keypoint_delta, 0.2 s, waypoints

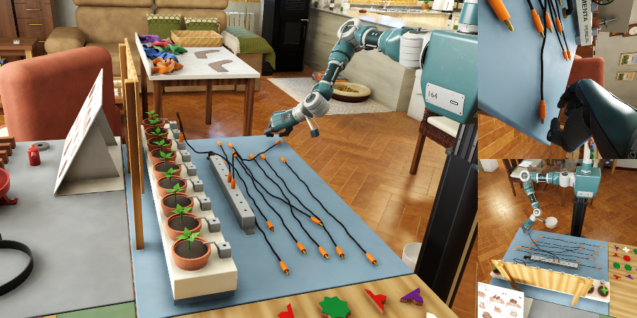R 172 588 1488, -12 78 61, -98 0 -19, 9, tips 17 30 106, 17 65 108, 6 43 74, -10 40 66, -21 40 59. Base. Camera 1414, 2 42 91, 100 -5 0

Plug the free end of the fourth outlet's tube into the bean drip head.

R490500495518499499526499508t500500500i500500500m500500500r500500500l500500500 B500500500
